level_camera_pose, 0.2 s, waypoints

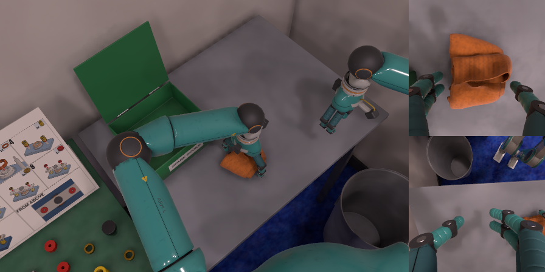R 304 891 541, -2 100 -1, -78 -2 -63, 41, tips 0 -29 145, 12 28 146, -12 28 147. L 56 1008 490, -2 100 3, 70 3 -72, 110, tips 0 64 146, 12 -63 147, -12 -63 147. Base. Camera 1042, -5 87 49, 100 6 0
R576723385498600499422498437041t500500500i500500500m500500500 L514752372498600503570503428110t500500500i500500500m500500500 B500500500

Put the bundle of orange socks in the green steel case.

R576723385498600499422498437040t500499500 L514756372498600503570503428110
